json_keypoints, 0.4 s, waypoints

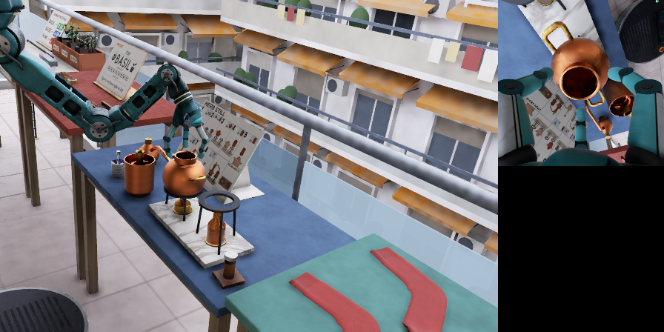R 535 -237 243, 0 0 -100, -48 88 0, 95, tips 0 -56 152, 48 28 153, -48 28 153. Base. Camera -198 -1399 822, 60 69 -41, 78 -62 11
{"arm": {"points": [535.0, -237.4, 362.6, 563.0, -288.1, 242.7, 507.7, -186.7, 242.5], "thumb": [0.0, -56.5, 152.1], "index": [48.3, 27.9, 152.6], "middle": [-48.4, 27.9, 152.7]}, "base": [0.0, 0.0, 0.000]}

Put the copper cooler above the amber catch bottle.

{"arm": {"points": [524.6, -159.1, 380.9, 572.2, -215.2, 260.8, 476.2, -103.5, 260.9], "thumb": [0.0, -71.5, 152.6], "index": [62.0, 36.0, 152.6], "middle": [-62.0, 36.0, 152.7]}, "base": [-0.2, 0.0, 0.000]}
